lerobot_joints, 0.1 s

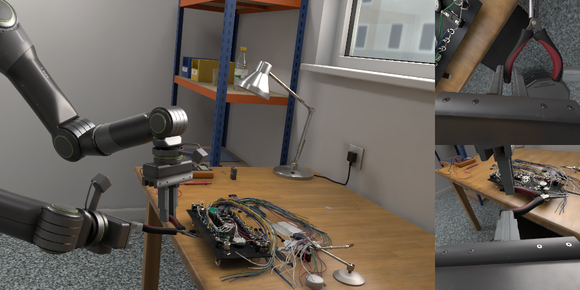R joints 42 -14 38 69 -64 86, 595 176 111, 7 95 -29, 100 -7 0, 0. L joints 35 15 78 17 -106 -8, 611 276 112, 10 -3 -99, -24 -97 0, 13. Torso joints 741. Camera 1090 -544 488, -41 89 -21, 90 43 10
{"right_j1.pos": 42.4, "right_j2.pos": -14.4, "right_j3.pos": 38.2, "right_j4.pos": 68.8, "right_j5.pos": -63.7, "right_j6.pos": 86.1, "right_grip.pos": 0, "left_j1.pos": 35.4, "left_j2.pos": 14.7, "left_j3.pos": 77.6, "left_j4.pos": 16.9, "left_j5.pos": -105.9, "left_j6.pos": -7.6, "left_grip.pos": 11, "t1.pos": 741.1}

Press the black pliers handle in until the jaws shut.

{"right_j1.pos": 42.0, "right_j2.pos": -15.3, "right_j3.pos": 38.4, "right_j4.pos": 68.0, "right_j5.pos": -63.0, "right_j6.pos": 86.3, "right_grip.pos": 0, "left_j1.pos": 35.4, "left_j2.pos": 14.8, "left_j3.pos": 77.7, "left_j4.pos": 17.0, "left_j5.pos": -105.9, "left_j6.pos": -7.6, "left_grip.pos": 0, "t1.pos": 741.1}
